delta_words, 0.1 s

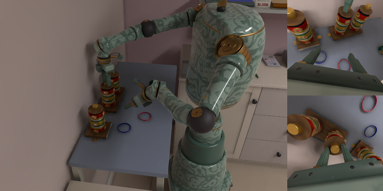R -200 731 1143, 0 100 -1, 56 -1 -83, 38. L -56 763 1002, -56 69 46, 64 1 77, 88. Base. Camera 896, 0 58 81, 100 0 0

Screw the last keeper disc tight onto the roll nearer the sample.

R right 1 down 1 away 1 ccw 28
